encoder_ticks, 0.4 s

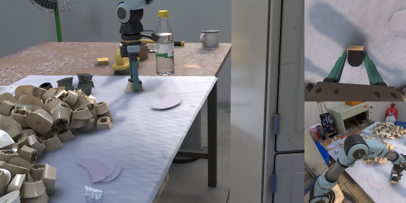R joints 43 39 0 93 0 48 -51, 577 -522 21, -1 1 -100, -14 99 1, 48. Torso joints 581. Camera 571 878 423, -3 -95 -32, -100 5 -5
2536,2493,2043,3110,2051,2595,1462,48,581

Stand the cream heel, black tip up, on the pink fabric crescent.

2503,2409,2047,3211,2046,2577,1490,38,581
